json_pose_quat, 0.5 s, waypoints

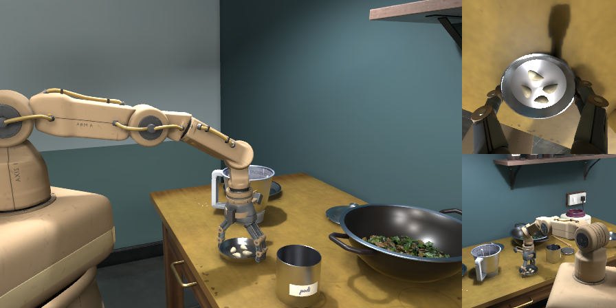R 384 -290 793, 5 -1 -100, -18 -98 1, 94, tips 0 -56 122, 10 53 123, -10 51 123. Camera -363 -572 1220, 90 37 -24, 38 -93 0
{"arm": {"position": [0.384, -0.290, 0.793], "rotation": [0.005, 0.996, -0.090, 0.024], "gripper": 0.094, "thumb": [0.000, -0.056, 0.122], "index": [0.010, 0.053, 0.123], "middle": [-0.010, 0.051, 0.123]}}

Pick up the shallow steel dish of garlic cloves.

{"arm": {"position": [0.382, -0.296, 0.818], "rotation": [0.004, 0.995, -0.090, 0.033], "gripper": 0.073, "thumb": [0.000, -0.041, 0.124], "index": [0.010, 0.042, 0.124], "middle": [-0.010, 0.041, 0.124]}}
